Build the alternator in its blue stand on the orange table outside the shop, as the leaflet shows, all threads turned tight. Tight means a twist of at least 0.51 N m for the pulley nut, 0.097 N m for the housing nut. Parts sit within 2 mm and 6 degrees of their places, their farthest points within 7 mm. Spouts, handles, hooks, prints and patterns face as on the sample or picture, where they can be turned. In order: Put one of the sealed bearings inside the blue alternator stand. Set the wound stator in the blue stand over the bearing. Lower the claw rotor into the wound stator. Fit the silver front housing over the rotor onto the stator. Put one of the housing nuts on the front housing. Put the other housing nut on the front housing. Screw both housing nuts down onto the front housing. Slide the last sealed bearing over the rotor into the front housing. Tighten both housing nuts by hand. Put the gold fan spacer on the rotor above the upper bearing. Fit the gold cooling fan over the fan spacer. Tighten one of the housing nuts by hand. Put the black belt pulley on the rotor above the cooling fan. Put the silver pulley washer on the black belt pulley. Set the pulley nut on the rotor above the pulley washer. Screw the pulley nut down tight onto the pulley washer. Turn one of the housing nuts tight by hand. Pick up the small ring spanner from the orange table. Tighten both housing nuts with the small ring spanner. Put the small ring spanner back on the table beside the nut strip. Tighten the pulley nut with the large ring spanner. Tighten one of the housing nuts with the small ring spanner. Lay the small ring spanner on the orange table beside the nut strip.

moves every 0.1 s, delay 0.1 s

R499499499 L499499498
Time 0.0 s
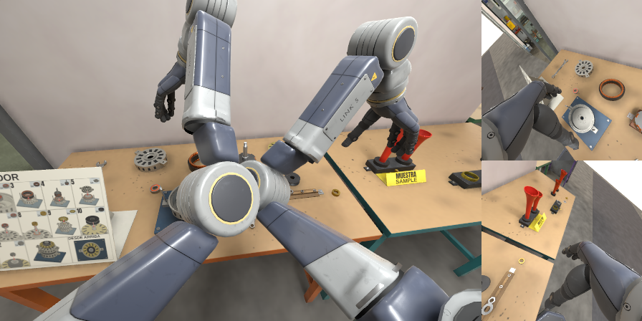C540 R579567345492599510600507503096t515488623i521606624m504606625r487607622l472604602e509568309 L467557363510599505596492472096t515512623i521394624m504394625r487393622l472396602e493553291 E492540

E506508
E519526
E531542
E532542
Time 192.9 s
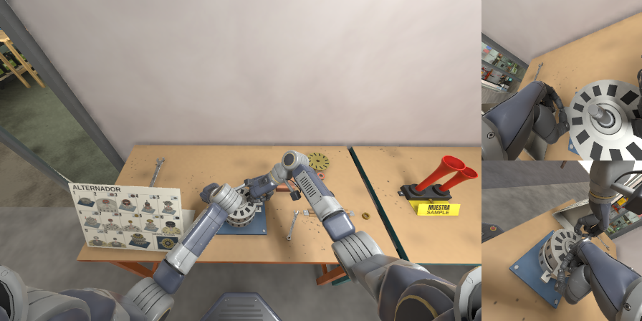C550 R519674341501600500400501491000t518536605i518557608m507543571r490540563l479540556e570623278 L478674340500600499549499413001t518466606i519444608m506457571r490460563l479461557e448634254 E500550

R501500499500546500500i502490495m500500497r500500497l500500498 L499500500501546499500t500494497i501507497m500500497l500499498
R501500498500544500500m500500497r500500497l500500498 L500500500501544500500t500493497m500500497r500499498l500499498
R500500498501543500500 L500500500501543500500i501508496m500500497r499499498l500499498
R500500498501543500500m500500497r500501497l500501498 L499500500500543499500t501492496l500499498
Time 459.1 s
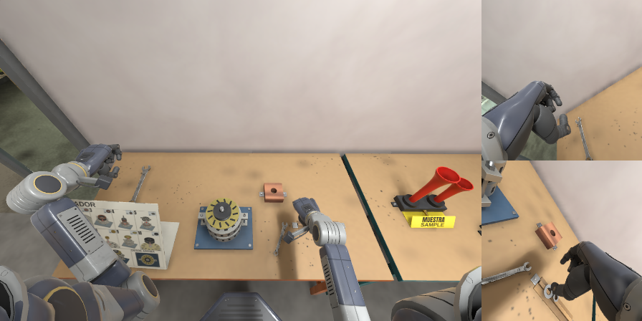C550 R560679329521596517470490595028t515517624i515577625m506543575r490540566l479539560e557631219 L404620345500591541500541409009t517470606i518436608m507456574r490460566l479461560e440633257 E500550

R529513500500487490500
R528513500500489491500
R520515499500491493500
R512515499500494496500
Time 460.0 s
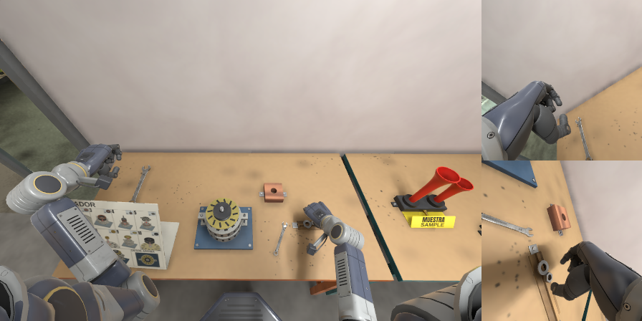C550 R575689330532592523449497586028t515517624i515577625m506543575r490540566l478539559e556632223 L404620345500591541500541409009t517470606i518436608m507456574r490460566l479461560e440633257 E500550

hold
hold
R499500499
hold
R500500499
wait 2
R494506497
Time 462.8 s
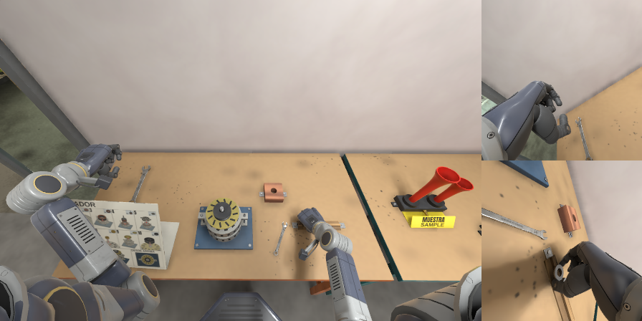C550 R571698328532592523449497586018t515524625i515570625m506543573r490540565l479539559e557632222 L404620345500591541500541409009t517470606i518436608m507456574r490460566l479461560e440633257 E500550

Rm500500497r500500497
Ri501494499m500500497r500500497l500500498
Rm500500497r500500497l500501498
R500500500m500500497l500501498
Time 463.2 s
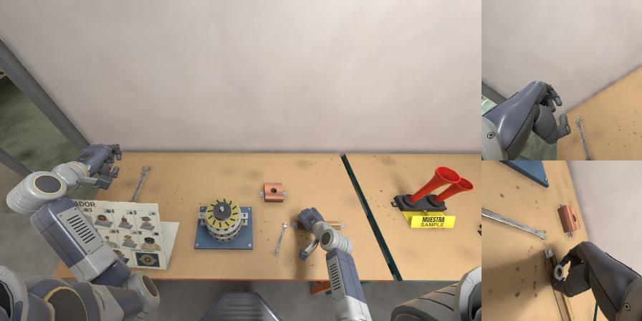C550 R571698328532592523449497586017t515525625i515569625m506543569r490540561l479539556e557632222 L404620345500591541500541409009t517470606i518436608m507456574r490460566l479461560e440633257 E500550

Rt501508498i501494499m500500497r500501498l500501498
R500499500t501509498i501493499
R500494500i501492498m500501498r500501498l500501498
R498487499m500501498
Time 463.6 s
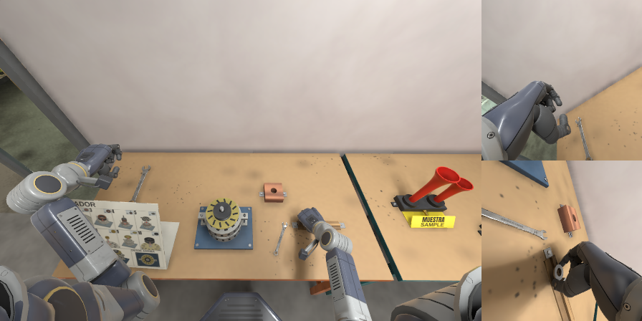C550 R571697328532592523449497586016t515525624i516569625m506544566r490541559l479540553e557632222 L404620345500591541500541409009t517470606i518436608m507456574r490460566l479461560e440633257 E500550

R490481498500497500500m500501498r500501498
R480477498500494500500l500501499
R468474497500490500500
R460473497500487500500m500500499r499501499
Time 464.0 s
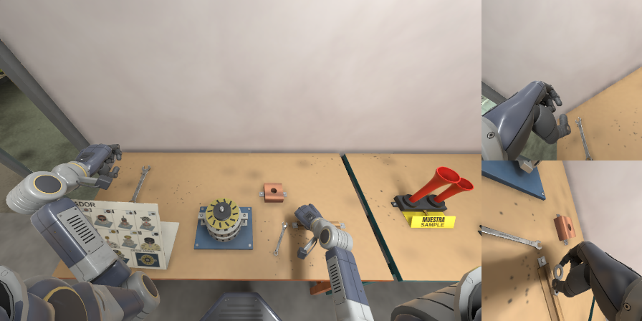C550 R564689328531592525444497583017t515525624i516569625m506545563r490542557l478542551e557632220 L404620345500591541500541409009t517470606i518436608m507456574r490460566l479461560e440633257 E500550

R456473498500485500500
R455473498500485500500
R455472498500486500500
R455472497500486500500
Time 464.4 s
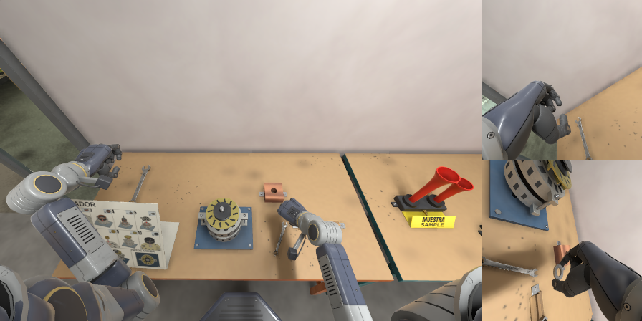C550 R545677327525592531427497568017t515525624i516569625m506545563r490543556l478542551e560631219 L404620345500591541500541409009t517470606i518436608m507456574r490460566l479461560e440633257 E500550

R455472497500485500500
R455472498500485501500
R456473498500486501500
R456473498500486500500
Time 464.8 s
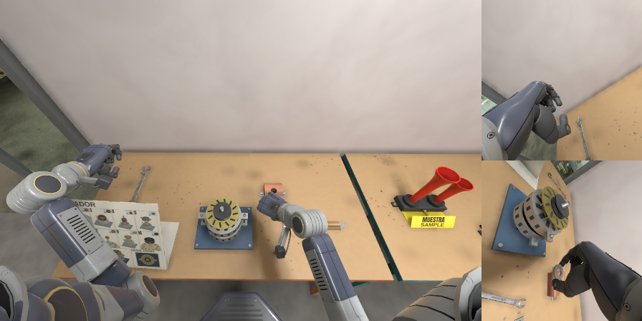C550 R525665327518592536414497551017t515525624i516569625m506545563r490543556l478542551e560633224 L404620345500591541500541409009t517470606i518436608m507456574r490460566l479461560e440633257 E500550

R456473498500485500500
R455472498500485500500
R455472497500485500500
R456473497500485501500
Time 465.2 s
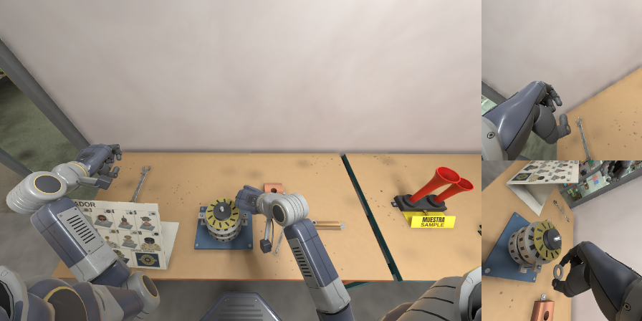C550 R505653326510592539405498531017t515525624i516569625m506545563r490543556l478542551e557635235 L404620345500591541500541409009t517470606i518436608m507456574r490460566l479461560e441633257 E500550

R459477498499484501500
R464483498499483500500
R472498499500485500500
R480514499500489501500
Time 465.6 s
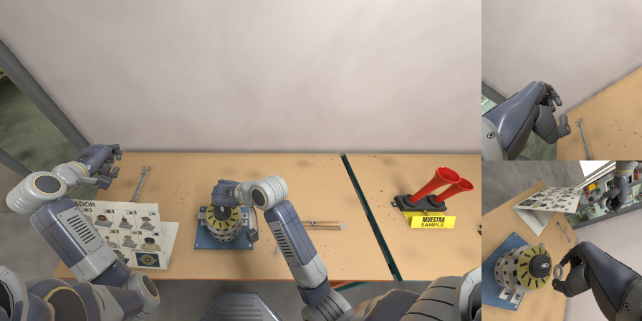C550 R488645326501592540400498507017t515525624i516569625m506545563r490543556l478542551e549634249 L404620345500591541500541409009t517470606i518436608m507456574r490460566l479461560e441633257 E500550

R490521498500494501500
R498520498
R502512499
hold
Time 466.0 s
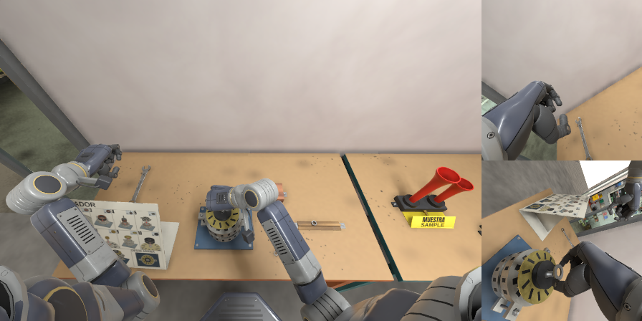C550 R483653326497592539400497499017t515525624i516569625m506545563r490543556l478542551e549634250 L404620345500591541500541409009t517470606i518436608m507456574r490460566l479461560e441633257 E500550

hold
hold
R503504499
R504509498
R503511498
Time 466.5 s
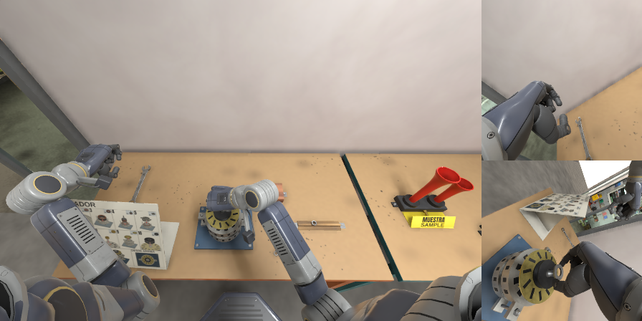C550 R484654326497592539400497499017t515525624i516569625m506545563r490543556l478542551e550634249 L404620345500591541500541409009t517470606i518436608m507456574r490460566l479461560e441633257 E500550

R502509499
R501505499
R501502499
hold
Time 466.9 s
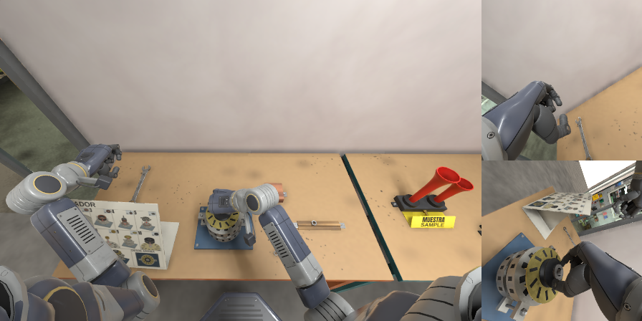C550 R484658326497592539400497499017t515525624i516569625m506545563r490543556l478542551e550635247 L404620345500591541500541409009t517470606i518436608m507456574r490460566l479461560e441633257 E500550

hold
Rt501504499i500496499
Rt501500500i500499500
Rt500498500i500501500
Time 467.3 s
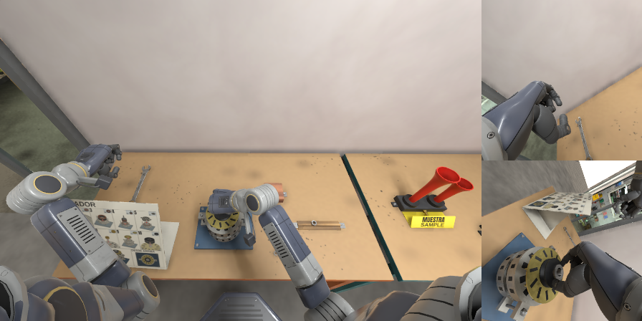C550 R484658326497592539400497499017t515525624i515569625m506545563r490543556l478542551e550635248 L404620345500591541500541409009t517470606i518436608m507456574r490460566l479461560e441633257 E500550

R501499499t500497500i500502500
R501493499t500496500i500503500
R501486499t500493500i500506500m500499503r500499502l500499501
R501481499i500505500m500499507r501497503l501498505
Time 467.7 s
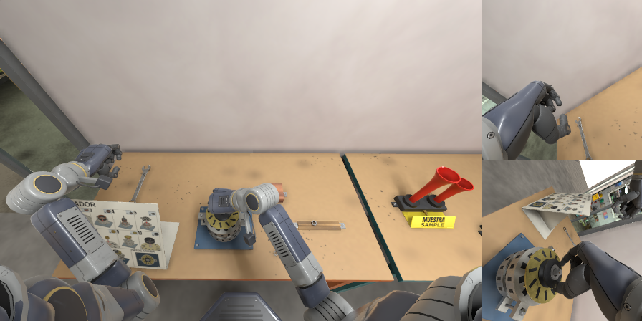C550 R484656326497592539400497499022t515521624i515572625m506545563r490542556l478542551e550635248 L404620345500591541500541409009t517470606i518436608m507456574r490460566l479461560e441633257 E500550

R501481499m500498507r500499506l500499503
R501488499m500500506r500499504l501499505
Rt501500500m500500505l501499504
R501499499r500500502
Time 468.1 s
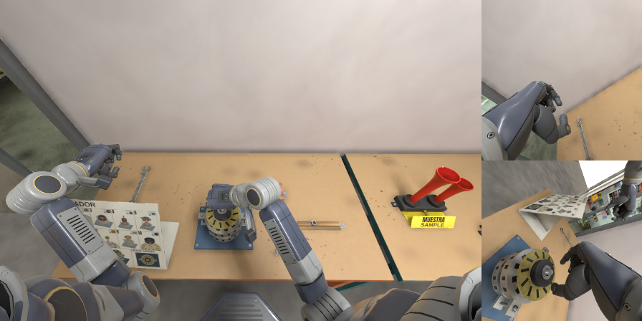C550 R484650326497592539400497499028t514517624i515576625m506543571r490540562l478540556e549634250 L404620345500591541500541409009t517470606i518436608m507456574r490460566l479461560e441633257 E500550

Rr500500502l500500502
R501497499t500504500i500496500r500500504l500500502
R500486499500504501500t500505500i500495500r500500503
R500471499499509502500t500505500
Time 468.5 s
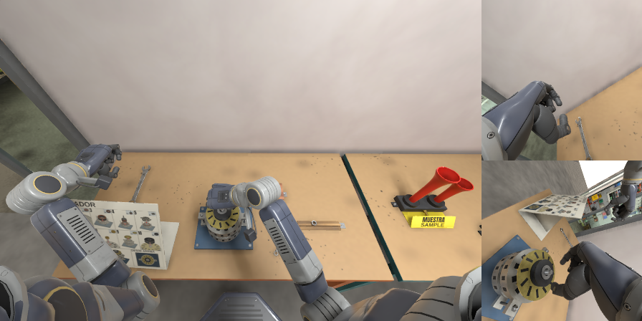C550 R485649326497592539400497500025t515519624i515574625m506543574r490540565l478539559e549634250 L404620345500591541500541409009t517470606i518436608m507456574r490460566l479461560e441633257 E500550

R500457499498513503500t500504500i500496500
R500449499498516503500t500501500i500498500e481495519
R501445499497517503500t500506499i500493499m500500498r500500498l500500498e476492523
R502447499497517503500t500501500i500499500m500500501r500501500l501500500
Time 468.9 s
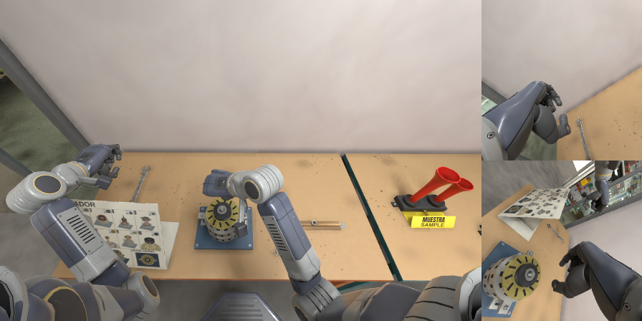C550 R484630326501593537402493521019t515523624i515570625m506543574r490540566l479539560e544633255 L404620345500591541500541409009t517470606i518436608m507456574r490460566l479461560e441633257 E500550

R506455500497518503500t500505499i500495499m500501500r500500499l500500499
R511465499497519504500t500499500i500502500m500501501r500500501l500500501
R518477499498519504500
R525490500498518503500m500500501
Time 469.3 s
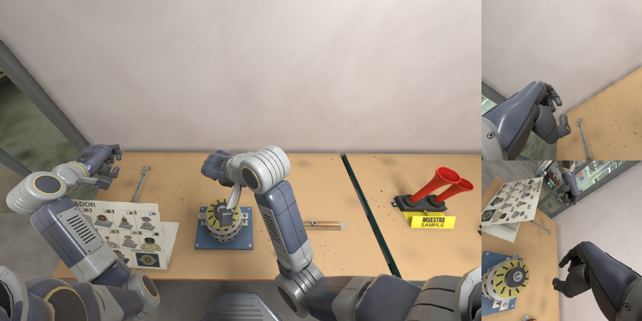C550 R488613326505595532412489547015t515526624i515568625m506544573r490540566l478539559e536629264 L404620345500591541500541409009t517470606i518436608m507456574r490460566l479461560e441633257 E500550

R531505500497518503500
R537518499497518503500
R541527500498518503500
R542532500498517503500
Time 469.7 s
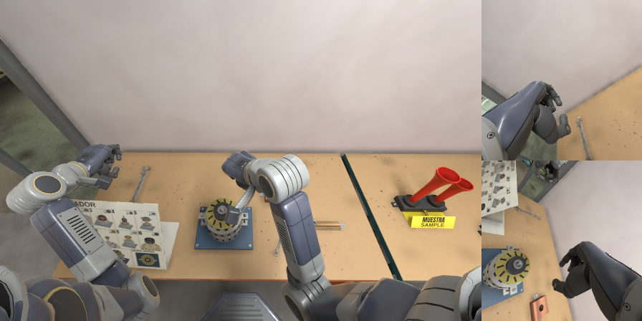C550 R502617326509596526429488569017t515525624i515569625m507544574r490540566l478539560e539631260 L404620345500591541500541409009t517470606i518436608m507456574r490460566l479461560e441633257 E500550

R543534500498517504500
R543535499497517504500
R543535499497517503500
R543535500498517503500
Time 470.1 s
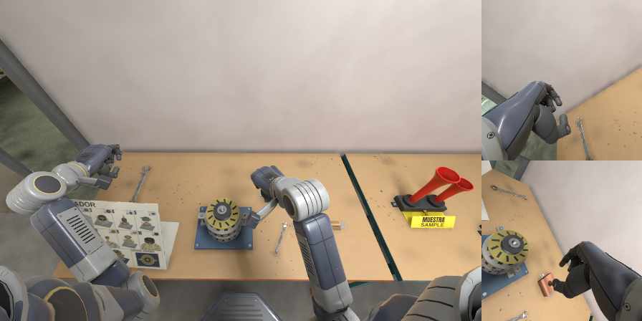C550 R520632326509598519450488586017t515525624i515569625m507544574r490540566l478539560e552635244 L404620345500591541500541409009t517470606i518436608m507456574r490460566l479461560e440633257 E500550

R543534500498517503500
R543534500498518503500
R543535500498518503500
R543535499498517503500
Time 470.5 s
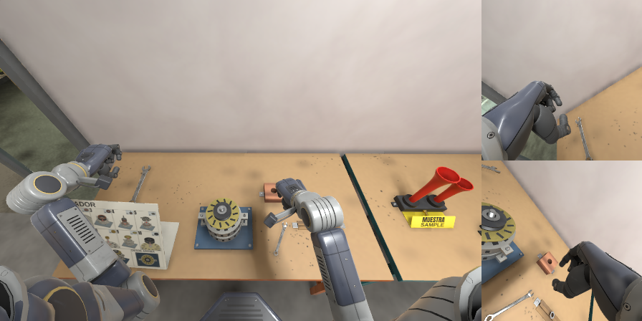C550 R538647326508599513475489596017t515525624i515569625m507544574r490540566l478539560e559634229 L404620345500591541500541409009t517470606i518436608m507456574r490460566l479461560e440633257 E500550

R542534499497517503500
R542534500497517503500
R542534500498517503500
R543534500498517503500
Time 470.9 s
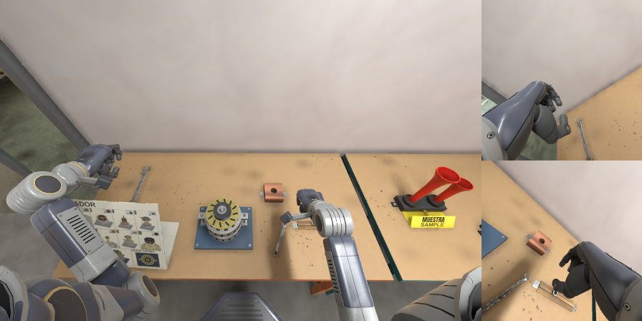C550 R557662326506600507500493600017t515525624i515569625m507544574r490540566l478539560e560632222 L404620345500591541500541409009t517470606i518436608m507456574r490460566l479461560e440633257 E500550

R541533499498518503500
R538532500498518503500
R535530500498516503500
R531527500498514502500
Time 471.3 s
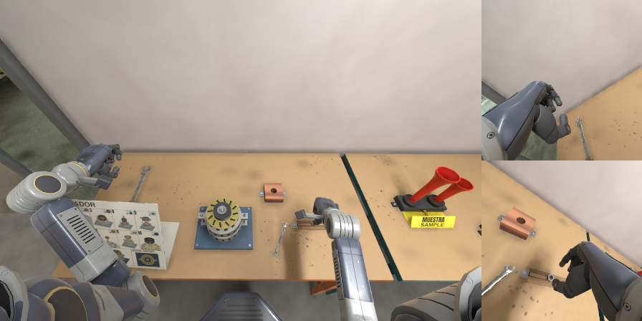C550 R574677327502600502527497596017t515525624i515569625m507544574r490540566l478539560e557632222 L404620345500591541500541409009t517470606i518436608m507456574r490460566l479461560e440633257 E500550

R522524499498510501500
R513520499499506501500
R505511499500503501500
R502503499
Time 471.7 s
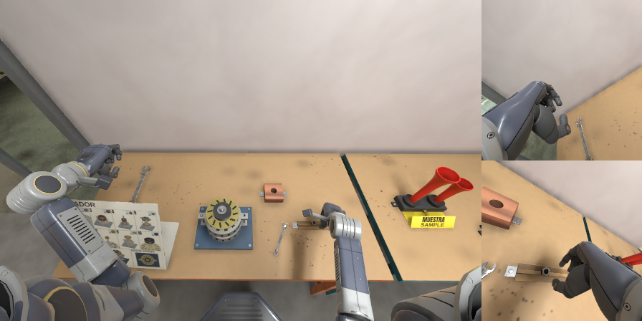C550 R582687326500600500539500592017t515525624i515569625m507544574r490540566l478539560e554633226 L404620345500591541500541409009t517470606i518436608m507456574r490460566l479461560e440633257 E500550

hold
hold
R493505503500500499500
R487512506
R489516505
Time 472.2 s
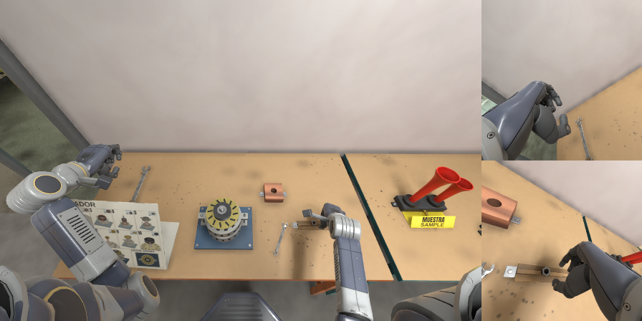C550 R581688327500600500540500592017t515525624i515569625m507544574r490540566l478539560e554633227 L404620345500591541500541409009t517470606i518436608m507456574r490460566l479461560e440633257 E500550

R494516502
R497513500
R499509499
R500505499
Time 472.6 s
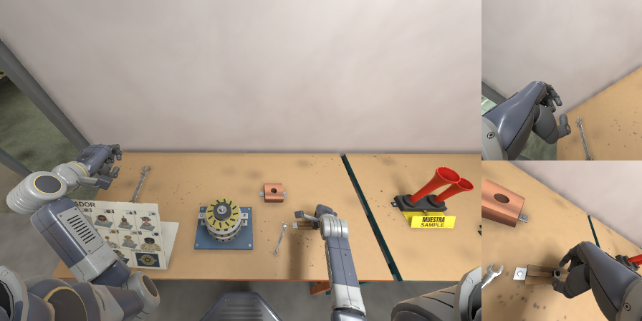C550 R578695329500600500540500592017t515525624i515569625m507544574r490540566l478539560e555634228 L404620345500591541500541409009t517470606i518436608m507456574r490460566l479461560e440633257 E500550

hold
hold
hold
Rt500504501i500497501
hold
